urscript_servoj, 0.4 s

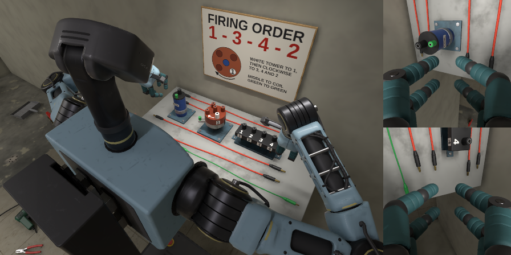R joints 34 67 -17 137 69 -102 50, 423 -270 212, 42 0 -91, 91 0 42, 21, tips 19 -19 131, 19 18 131, -19 18 131, -19 -18 131. L joints 41 72 -25 138 72 -97 53, 423 270 212, 42 0 -91, -91 0 -42, 21, tips 19 18 131, 19 -18 131, -19 -18 131, -19 18 131. Torso joints 729. Base. Camera -106 -334 799, 53 45 -72, 59 -80 -7
servoj([0.5932, 1.1641, -0.2980, 2.3987, 1.2043, -1.7801, 0.8794]) # right
rq_move(207) # right
set_thumb([0.019, -0.019, 0.131]) # right
set_index([0.019, 0.018, 0.131]) # right
set_middle([-0.019, 0.018, 0.131]) # right
set_ring([-0.019, -0.018, 0.131]) # right
servoj([0.7069, 1.2635, -0.4348, 2.4025, 1.2561, -1.6887, 0.9189]) # left
rq_move(208) # left
set_thumb([0.019, 0.018, 0.131]) # left
set_index([0.019, -0.018, 0.131]) # left
set_middle([-0.019, -0.018, 0.131]) # left
set_ring([-0.019, 0.018, 0.131]) # left
set_torso([0.729])
set_base([0.000, 0.000, 0.0000])

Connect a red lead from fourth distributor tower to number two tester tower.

servoj([0.5802, 1.1777, -0.2812, 2.4128, 1.2144, -1.7748, 0.8857]) # right
servoj([0.7031, 1.2747, -0.4261, 2.4167, 1.2647, -1.6864, 0.9275]) # left
rq_move(207) # left
set_thumb([0.019, 0.019, 0.131]) # left
set_index([0.019, -0.019, 0.131]) # left
set_middle([-0.019, -0.019, 0.131]) # left
set_ring([-0.019, 0.019, 0.131]) # left
set_base([0.045, 0.014, 0.0291])
